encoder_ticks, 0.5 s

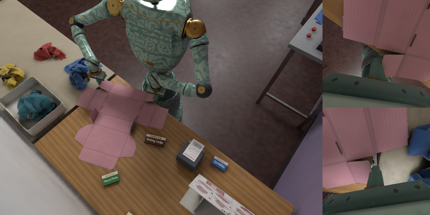R joints 41 62 -70 117 81 -91 74, 340 -292 27, 0 0 -100, 15 -99 0, 0. L joints 60 34 -100 122 78 -98 131, 283 112 24, 1 0 -100, 14 -99 0, 0. Torso joints 377. Base. Camera 1014 504 1334, -45 -22 -86, -44 90 0
2513,2748,1254,3377,2974,1018,2885,0,2730,2438,908,3431,2939,931,3541,0,377,0,0,2048

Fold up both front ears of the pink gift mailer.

2577,2675,1228,3460,3040,872,3071,0,2797,2313,923,3405,3056,859,3642,1,376,0,0,2048
